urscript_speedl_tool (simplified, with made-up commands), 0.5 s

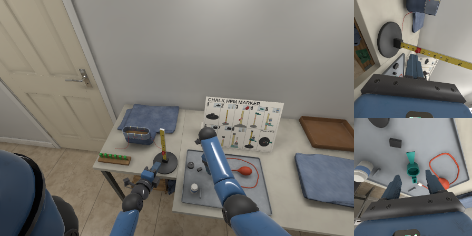R 189 794 409, 26 95 -18, 65 -3 76, 64. L -93 743 395, 31 34 89, 11 -94 33, 0. Base. Camera 1671, 0 72 69, 100 0 0

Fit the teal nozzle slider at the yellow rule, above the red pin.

right: speedl(in_tool([-0.007, 0.003, 0.006, 0.08, -0.06, 0.09]), a=5)
right: rq_move(80)
left: speedl(in_tool([-0.001, -0.001, 0.000, 0.00, 0.00, 0.00]), a=5)
left: rq_move(255)
set_base([0.000, 0.000, 0.000])
